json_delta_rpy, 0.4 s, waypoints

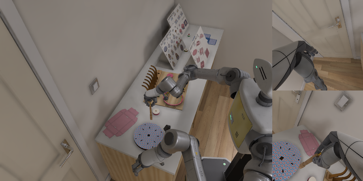R 582 -244 239, 1 0 -100, 100 -9 1, 0, tips 17 39 133, 18 61 135, 7 48 68, -11 47 60. L 569 249 414, 0 0 -100, -96 -29 0, 104, tips 9 10 133, 25 -112 135, 6 -113 135, -11 -113 131. Base. Camera 531 625 1310, 11 -68 -73, -99 -8 -7

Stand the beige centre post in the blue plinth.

{"right": {"position": {"x": 7.9, "y": 83.1, "z": -25.6}, "rotation": {"roll": 0.2, "pitch": 0.2, "yaw": 1.2}, "thumb": {"thumb_x": 3.9, "thumb_y": 15.7, "thumb_z": -5.7}, "index": {"index_x": 2.2, "index_y": -14.3, "index_z": -5.8}, "middle": {"middle_x": 0.0, "middle_y": 0.0, "middle_z": -0.1}, "ring": {"ring_x": 0.0, "ring_y": 0.1, "ring_z": 0.0}}, "left": {"position": {"x": 0.0, "y": 0.7, "z": -0.2}, "rotation": {"roll": -0.1, "pitch": 0.0, "yaw": 0.0}}, "base": {"forward": -0.3, "left": 0.0, "turn_left": 0.0}}
